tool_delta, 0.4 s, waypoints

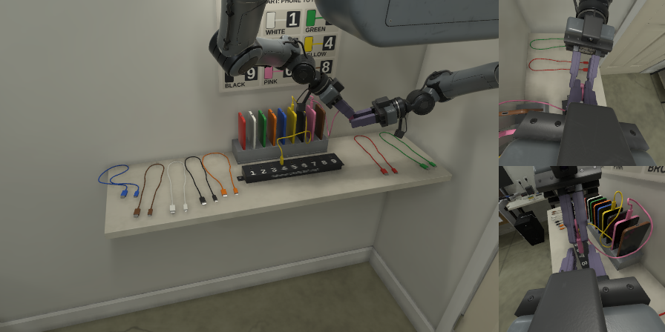R 341 551 1089, -95 31 -1, -1 0 100, 26. L 320 521 1089, 75 66 1, 1 0 -100, 7. Base. Camera 1514, 1 56 83, 100 -1 0

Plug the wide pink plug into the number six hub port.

R487500460491491511494 L496503496507499492493
